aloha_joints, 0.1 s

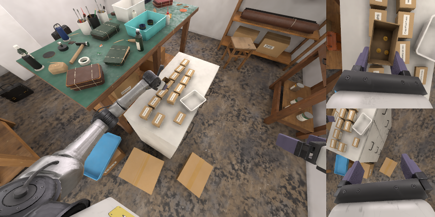R joints 49 70 -29 128 -101 76 27, 470 -311 380, 57 33 -75, 42 -90 -8, 94. L joints 43 27 -32 77 -145 69 10, 694 269 125, 56 -11 -82, -21 -98 -1, 54. Torso joints 388. Base. Head 26 60. Camera 220 29 720, 45 22 -87, 43 -90 0
[0.743, 0.468, -0.561, 1.345, -2.532, 1.211, 0.177, 0.57, 0.854, 1.219, -0.508, 2.240, -1.771, 1.334, 0.473, 1.00, 0.388, 0.000, 0.000, 0.000, 0.450, 1.051]

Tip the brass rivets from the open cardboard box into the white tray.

[0.784, 0.403, -0.604, 1.333, -2.549, 1.231, 0.186, 0.54, 0.853, 1.219, -0.507, 2.240, -1.770, 1.333, 0.472, 1.00, 0.388, 0.000, 0.000, 0.000, 0.449, 1.051]
